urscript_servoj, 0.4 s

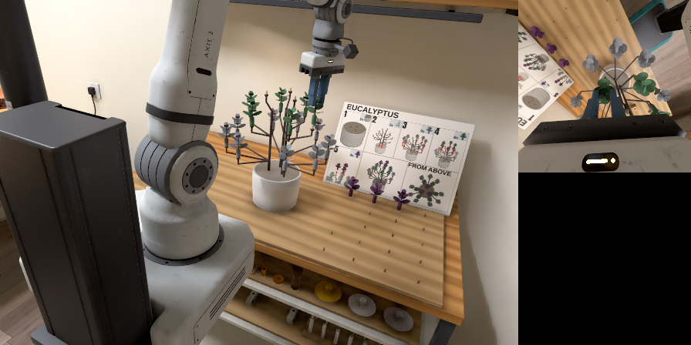R joints 16 9 108 4 62 -78, 498 -112 1211, 3 5 -100, -87 49 0, 19. Torso joints 613. Base. Camera -368 -353 1466, 80 36 -48, 44 -90 5
servoj([0.2787, 0.1634, 1.8875, 0.0675, 1.0741, -1.3637])
rq_move(211)
set_torso([0.613])
set_base([0.000, 0.000, 0.0000])

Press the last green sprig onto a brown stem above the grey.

servoj([0.2792, 0.1741, 1.9073, 0.0689, 1.0440, -1.3665])
rq_move(255)
set_base([0.000, 0.000, -0.0001])
